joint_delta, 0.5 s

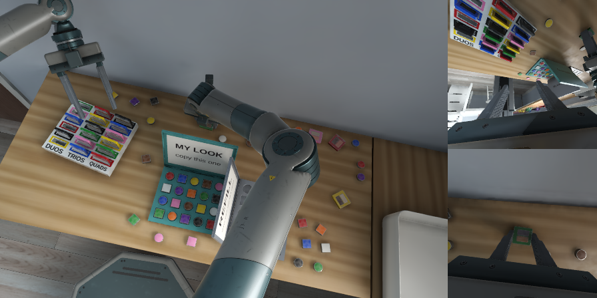R joints 85 26 -118 76 -101 54 66, 737 -197 16, 22 -2 -98, -14 -99 -1, 49. L joints 80 21 -80 58 121 -107 73, 615 94 232, -61 -36 -71, 50 -87 0, 76. Torso joints 711. Camera 251 -254 978, 38 -2 -93, 14 -99 7

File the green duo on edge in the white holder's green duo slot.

R568553495610503495397489 L481521504588502541551500
